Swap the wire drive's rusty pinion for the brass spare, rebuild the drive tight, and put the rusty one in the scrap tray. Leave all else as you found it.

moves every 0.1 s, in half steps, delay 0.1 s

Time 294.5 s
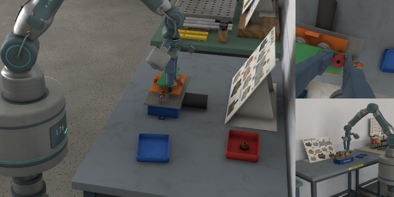C528 R521708663500600499453499412026e446586657

R489498510502624501500
R491498513503624499500
R494498513503624499500
R497498515503622499500
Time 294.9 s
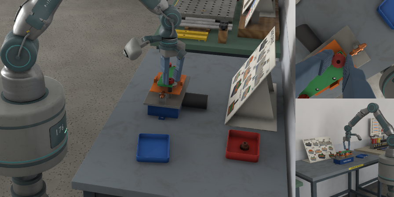C528 R520708665499600499402499481026e445586657

R502498516501622498500
R506498513501624498500
R508498513501624498500
R511498509501622496500
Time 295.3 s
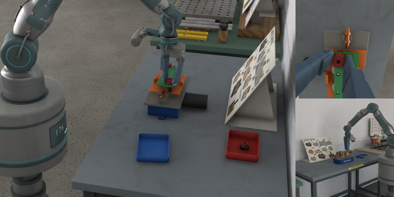C528 R520708668498600500431499572026e446586659

R513498506499622497500
R514498504499624497500
R516498501499624497500
R517498496498622496500
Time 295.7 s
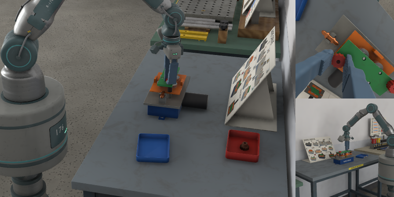C528 R522708669498600501502499600026e447588659

R514498493498622496500
R514498490497624498500
R510498488497624498500
R508498484496622499500
